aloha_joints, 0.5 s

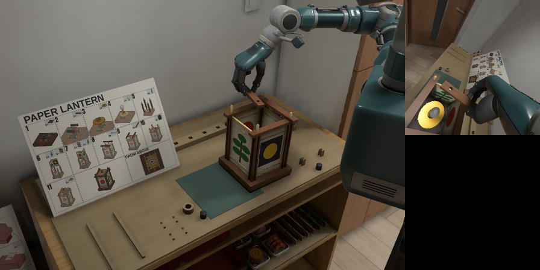R joints 110 81 -103 122 104 -57 -13, 443 -217 291, 1 1 -100, 62 79 2, 15, tips 16 32 124, 24 62 125, 6 61 125, -10 42 56, -22 41 51. Torso joints 699. Base. Camera 49 780 881, 39 -71 -58, -88 -48 0
[1.922, 1.412, -1.797, 2.124, 1.813, -0.996, -0.231, 0.15, 0.016, 0.032, 0.124, 0.024, 0.062, 0.125, 0.006, 0.061, 0.125, -0.010, 0.042, 0.056, -0.022, 0.041, 0.051, 0.699, 0.000, 0.000, 0.000]

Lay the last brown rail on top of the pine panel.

[1.884, 1.294, -1.804, 2.209, 1.797, -0.927, -0.191, 0.00, 0.017, 0.053, 0.117, 0.022, 0.052, 0.122, 0.006, 0.049, 0.120, -0.010, 0.042, 0.056, -0.022, 0.041, 0.051, 0.700, 0.000, 0.000, 0.000]
